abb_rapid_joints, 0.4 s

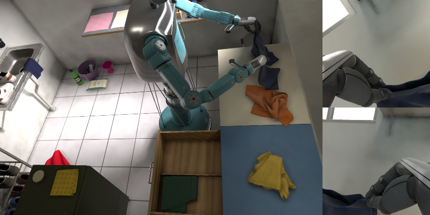R joints 40 42 -54 93 32 -9 54, 581 -117 1034, 36 67 -65, 83 7 55, 0, tips 13 39 124, 22 47 124, 3 48 125. L joints 35 28 -47 106 -9 -53 63, 582 111 1035, 55 -20 -81, -83 -1 -56, 0, tips 16 -38 125, 22 -49 125, 5 -48 126. Torso joints 405. Base. Camera 355 -1155 2121, -24 56 -79, 97 9 -24
T_ROB_R: MoveAbsJ [40.5,41.9,-53.6,93.1,31.9,-9.0,54.5], vmax, fine, tool0;
T_ROB_R: g_MoveTo 0.0;
T_ROB_R: Set_thumb [12.9,39.3,124.1];
T_ROB_R: Set_index [21.6,47.0,124.5];
T_ROB_R: Set_middle [3.2,48.3,124.8];
T_ROB_L: MoveAbsJ [34.7,28.0,-46.6,106.0,-9.3,-53.1,63.1], vmax, fine, tool0;
T_ROB_L: g_MoveTo 0.0;
T_ROB_L: Set_thumb [16.0,-37.5,124.9];
T_ROB_L: Set_index [22.4,-49.3,125.4];
T_ROB_L: Set_middle [5.3,-48.2,125.8];
Set_torso [404.8];
Set_base [0.0,0.0,0.0];

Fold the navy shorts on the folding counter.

T_ROB_R: MoveAbsJ [35.2,45.6,-56.3,95.6,29.4,-0.3,51.2], vmax, fine, tool0;
T_ROB_R: Set_thumb [20.7,79.4,100.3];
T_ROB_R: Set_index [16.6,20.9,108.5];
T_ROB_R: Set_middle [5.7,34.6,116.5];
T_ROB_L: MoveAbsJ [25.0,30.0,-47.2,111.5,-20.0,-51.7,68.5], vmax, fine, tool0;
T_ROB_L: g_MoveTo 0.1;
T_ROB_L: Set_thumb [18.3,-63.6,114.3];
T_ROB_L: Set_index [18.8,-32.7,117.8];
T_ROB_L: Set_middle [5.1,-39.5,121.1];
Set_base [0.0,0.1,0.0];
